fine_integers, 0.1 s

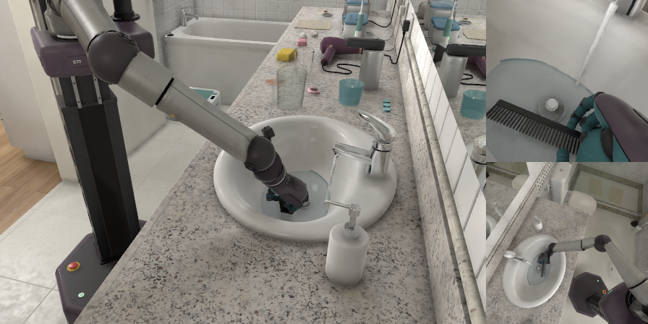R 521 356 765, -40 2 -91, 49 85 -19, 16, tips 17 25 107, 18 66 109, 7 45 62, -10 43 56, -22 42 51. Camera 1200 -149 1425, -74 41 -54, 49 87 -1
52067,35610,76472,-7505,-26266,1277,1584,1732,2466,10744,1756,6578,10893,651,4521,6249,-1033,4269,5558,-2197,4169,5070

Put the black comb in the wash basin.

52029,35643,74144,-7546,-26329,1312,80,1634,2873,10514,1964,5460,10393,654,4523,6242,-1069,4218,5607,-2154,4167,5077
